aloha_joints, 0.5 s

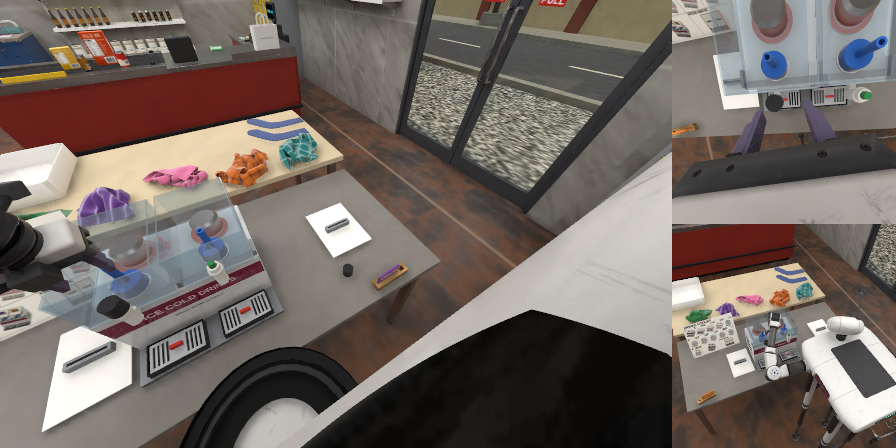R joints -93 93 63 120 85 98 145, 622 235 397, 31 5 -95, 14 -99 -1, 54. Torso joints 671. Base. Camera 238 -40 741, 58 -34 -74, -51 -86 0
[-1.627, 1.615, 1.093, 2.090, 1.488, 1.706, 2.531, 0.49, 0.671, 0.000, 0.000, 0.000]

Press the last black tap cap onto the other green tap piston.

[-1.468, 1.759, 1.111, 2.247, 1.351, 1.652, 2.191, 0.49, 0.672, 0.000, 0.000, 0.000]
